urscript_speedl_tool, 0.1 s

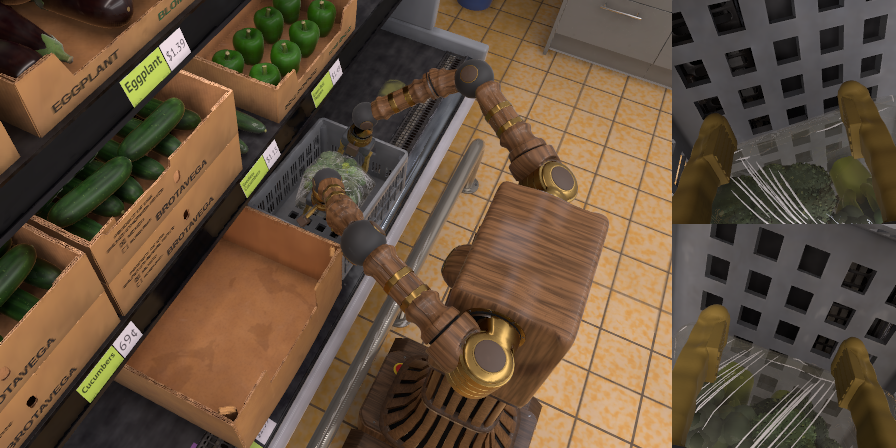R 103 1357 1197, -12 99 7, 88 14 -45, 70. L 16 1362 997, -6 98 20, -90 -13 41, 70. Camera 1493, 3 81 58, 100 -4 0

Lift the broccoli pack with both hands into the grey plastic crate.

speedl(in_tool([0.003, 0.028, 0.142, 0.00, 0.00, 0.00]), a=5) # right
rq_move(76) # right
speedl(in_tool([0.022, -0.024, 0.143, 0.00, 0.00, 0.00]), a=5) # left
rq_move(77) # left
